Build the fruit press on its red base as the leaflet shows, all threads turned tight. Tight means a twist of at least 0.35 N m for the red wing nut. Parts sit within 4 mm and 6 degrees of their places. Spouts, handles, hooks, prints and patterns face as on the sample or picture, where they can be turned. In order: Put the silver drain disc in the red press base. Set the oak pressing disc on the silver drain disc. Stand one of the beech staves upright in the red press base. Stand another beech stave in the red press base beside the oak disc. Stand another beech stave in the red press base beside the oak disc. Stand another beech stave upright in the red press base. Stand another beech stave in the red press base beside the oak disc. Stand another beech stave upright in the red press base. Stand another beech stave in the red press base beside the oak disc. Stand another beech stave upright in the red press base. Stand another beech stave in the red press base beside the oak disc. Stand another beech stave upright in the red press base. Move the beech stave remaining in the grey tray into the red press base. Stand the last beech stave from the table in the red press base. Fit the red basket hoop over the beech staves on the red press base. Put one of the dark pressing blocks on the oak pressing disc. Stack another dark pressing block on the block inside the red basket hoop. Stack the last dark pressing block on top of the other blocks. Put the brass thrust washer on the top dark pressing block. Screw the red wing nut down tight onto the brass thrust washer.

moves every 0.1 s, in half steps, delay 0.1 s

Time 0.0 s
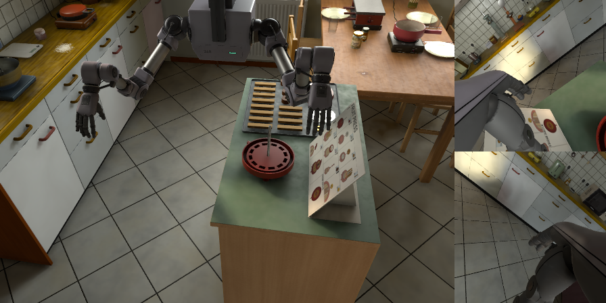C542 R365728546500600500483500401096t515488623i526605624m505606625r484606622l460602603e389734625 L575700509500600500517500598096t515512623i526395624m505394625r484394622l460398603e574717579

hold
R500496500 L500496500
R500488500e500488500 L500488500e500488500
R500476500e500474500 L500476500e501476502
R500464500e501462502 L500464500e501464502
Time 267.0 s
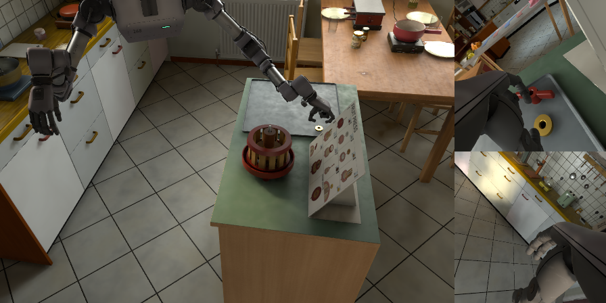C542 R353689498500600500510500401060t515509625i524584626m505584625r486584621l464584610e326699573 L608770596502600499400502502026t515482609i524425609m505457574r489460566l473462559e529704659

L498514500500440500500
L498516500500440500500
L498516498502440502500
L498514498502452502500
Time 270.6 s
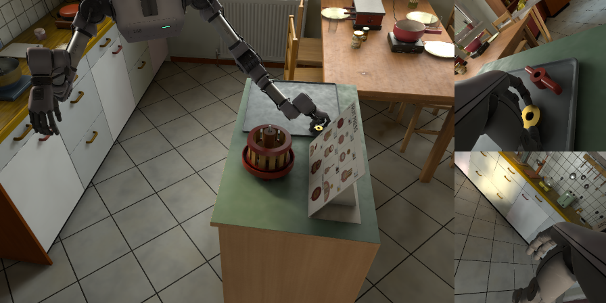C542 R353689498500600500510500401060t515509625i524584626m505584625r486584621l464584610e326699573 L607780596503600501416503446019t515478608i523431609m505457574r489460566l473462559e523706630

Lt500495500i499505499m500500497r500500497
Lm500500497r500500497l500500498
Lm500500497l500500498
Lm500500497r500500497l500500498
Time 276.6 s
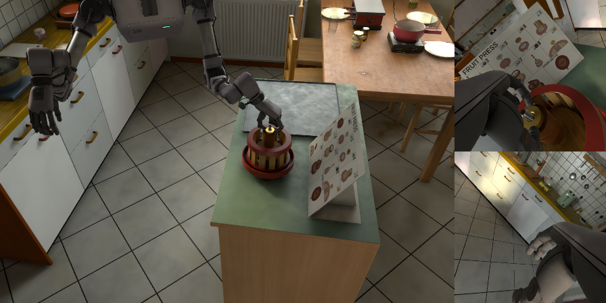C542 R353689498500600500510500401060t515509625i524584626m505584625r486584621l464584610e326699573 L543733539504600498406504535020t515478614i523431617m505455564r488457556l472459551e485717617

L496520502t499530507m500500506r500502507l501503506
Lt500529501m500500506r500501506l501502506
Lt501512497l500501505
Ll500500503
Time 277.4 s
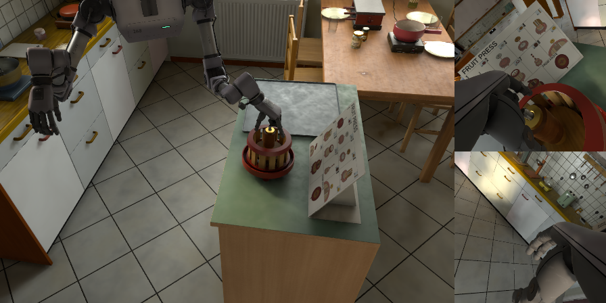C542 R353689498500600500510500401060t515509625i524584626m505584625r486584621l464584610e326699573 L542733539503600498406503535064t515508624i525400626m505457575r489460566l473462560e485718617

L511442511t500489500i500506499
L536448528498498502500t500490500
L567470550t500493500i500504499
L591496565498498502500t500494500i500507500
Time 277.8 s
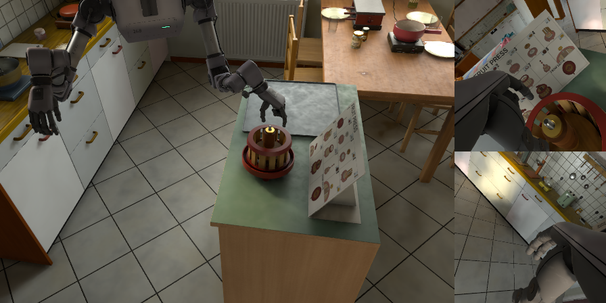C542 R353689498500600500510500401060t515509625i524584626m505584625r486584621l464584610e326699573 L547723543502600497406503534045t515492625i525409626m505457575r489460566l473462560e490716615

L597514566498496502500t500496500i499510500
L597530562i499511500
L596540559498496500500t500498500i500504500
L596546557496496500500i500504500
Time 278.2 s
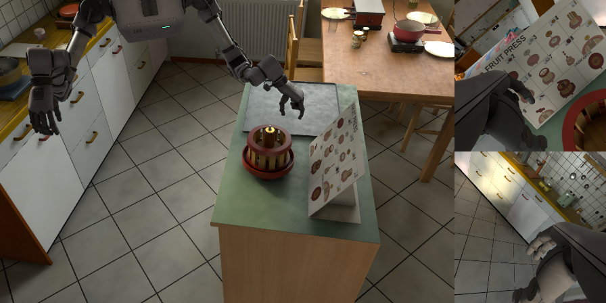C542 R353689498500600500510500401060t515509625i524584626m505584625r486584621l464584610e325699573 L568727557501600497405502532034t515487625i523420626m505457575r489460566l473462560e513713633

L596552557496496500500t500498500i500502500
L591556553496496500500t500498500
L591562553t500499500i500503500
L589564553498498500500t500494499i499508499m500500497r500500498l500500498
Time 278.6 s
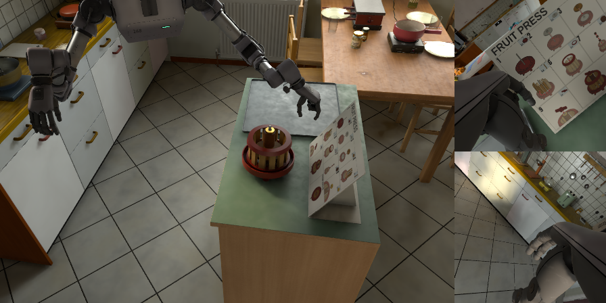C542 R353689498500600500510500401060t515509625i524584626m505584625r486584621l464584610e325699573 L588738568500600494404502529031t515485625i523422626m505457575r489460566l473462560e528705650

L590566555496496500500t499500500i500501500m500500499r500500501l500500499
L585568554496496500500t499500500i500498500m500500501r500500501l500501500
L584572556496496500500m500500502r500500501l500500501
L580570557498496500500m500500501
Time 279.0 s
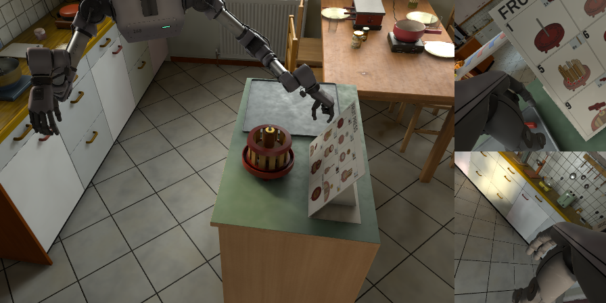C542 R353689498500600500510500401060t515509625i524584626m505584625r486584621l464584610e326699573 L606752580499600492404501527029t515484624i523424626m505457574r489460566l473463559e534700657

L578570559498496500500
L563560549
L547550540498498498500
L527534525
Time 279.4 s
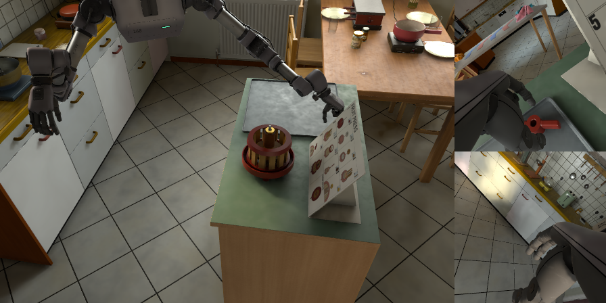C542 R353689498500600500510500401060t515509625i524584626m505584625r486584621l464584610e326699573 L622765591498600491403501525029t515484624i523423626m505457575r489460566l473462560e535698652

hold
hold
hold
L500502500
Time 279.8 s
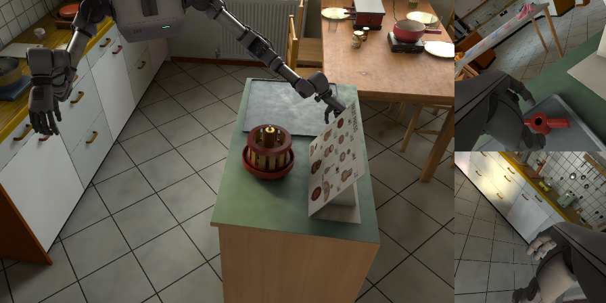C542 R353689498500600500510500401060t515509625i524584626m505584625r486584621l464584610e326699573 L624768593499599490403501524029t515484624i523423626m505457575r489460566l473462560e535698649

hold
hold
L502522502t500496500i499504500
L504540501502498500500t500494500i499505500
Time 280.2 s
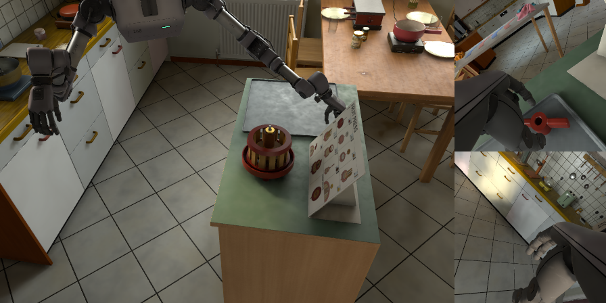C542 R353689498500600500510500401060t515509625i524584626m505584625r486584621l464584610e326699573 L624768593499600490403502524029t515484624i523423626m505457575r489460566l473462560e535698648

L500534500i499505500
L500514498t500495500i499506500
L500504502t500496500i499506500
Lt500496500i499506500
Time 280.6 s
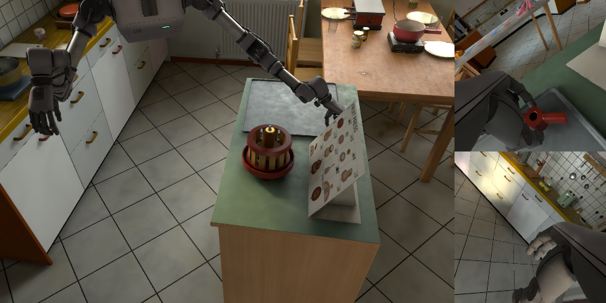C542 R353689498500600500510500401060t515509625i524584626m505584625r486584621l464584610e326699573 L625774594499600491403501523020t515478625i523430626m505457575r489460566l473462560e534699642

Lt500495500i499506500
Lt500495500i500501500
Lt501496499i500505498
L500498500t501489497i499513496m500500497r500500498l500500498
L500490500t502482495i498520493r500500497
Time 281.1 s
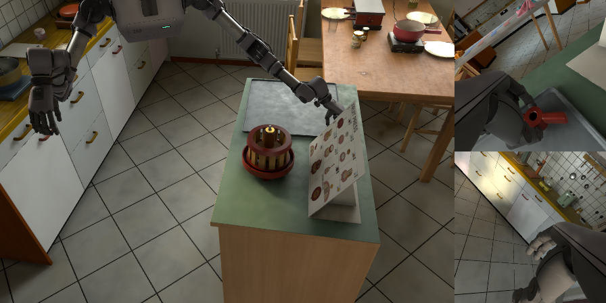C542 R353689498500600500510500401060t515509625i524584626m505584625r486584621l464584610e326699573 L625774594499600491403502523015t515475625i522433626m505457575r489460566l473462560e534699642

L500478500t502480494i498522492m500500497l500500497
L502466500i498521493m500500497r500500497
L502462500t504479494m500500497r500500497l500500498
L502460500m500500497l500500498
